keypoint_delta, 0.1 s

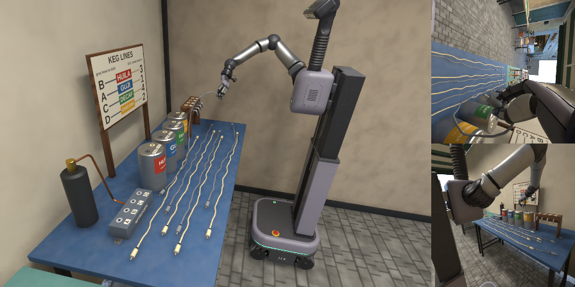R 38 408 1321, -55 82 -14, 26 1 -97, 8, tips 11 30 104, 20 52 106, 5 50 105, -8 36 48. Base. Camera 726, 3 48 88, 100 -5 0

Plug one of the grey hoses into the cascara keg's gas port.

R479475511493493490489493505t503517494i498489496m500493496r500499501 B500500500
